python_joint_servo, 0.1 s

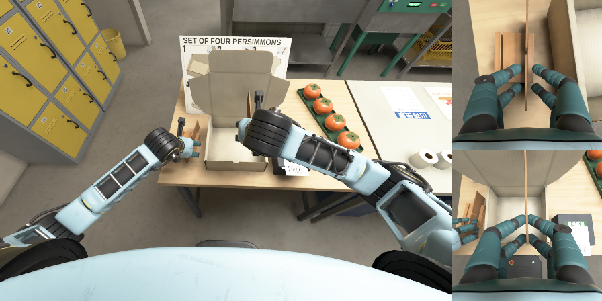R joints 44 27 -63 130 19 -108 161, 440 -59 210, 61 0 -79, 0 -100 0, 0, tips 19 -6 130, 19 7 130, -19 7 130, -19 -6 130. L joints 11 33 -37 116 -164 77 -53, 473 152 55, 50 -8 -87, -15 -99 0, 16, tips 19 16 131, 19 -16 131, -19 -16 131, -19 16 131. Torso joints 751. Base. Camera 121 3 635, 51 2 -86, 3 -100 0
right.servo_j([0.775, 0.470, -1.093, 2.272, 0.330, -1.880, 2.806])
right.gripper.move(0.000)
right.move_thumb(0.019, -0.006, 0.130)
right.move_index(0.019, 0.007, 0.130)
right.move_middle(-0.019, 0.007, 0.130)
right.move_ring(-0.019, -0.006, 0.130)
left.servo_j([0.193, 0.584, -0.654, 2.020, -2.863, 1.342, -0.925])
left.gripper.move(0.016)
left.move_thumb(0.019, 0.016, 0.131)
left.move_index(0.019, -0.016, 0.131)
left.move_middle(-0.019, -0.016, 0.131)
left.move_ring(-0.019, 0.016, 0.131)
torso.move(0.751)
base.move(0.000, 0.000, 0.000)

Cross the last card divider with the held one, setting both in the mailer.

right.move_thumb(0.019, 0.007, 0.124)
right.move_index(0.019, -0.016, 0.117)
right.move_middle(-0.019, -0.015, 0.117)
right.move_ring(-0.019, 0.014, 0.118)
left.servo_j([0.192, 0.585, -0.654, 2.021, -2.863, 1.341, -0.925])
left.gripper.move(0.008)
left.move_thumb(0.019, 0.012, 0.131)
left.move_index(0.019, -0.012, 0.131)
left.move_middle(-0.019, -0.011, 0.131)
left.move_ring(-0.019, 0.011, 0.131)
